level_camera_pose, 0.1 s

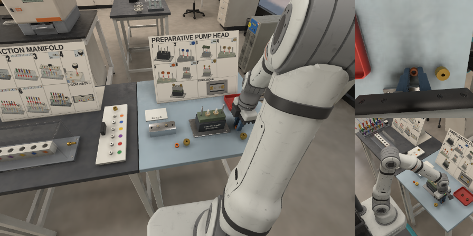R 259 560 463, 1 100 0, 17 -1 -98, 17. Camera 1423, 0 74 67, 100 0 0
R565640366501600500517499402017

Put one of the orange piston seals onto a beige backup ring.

R565639366501600500517500402013
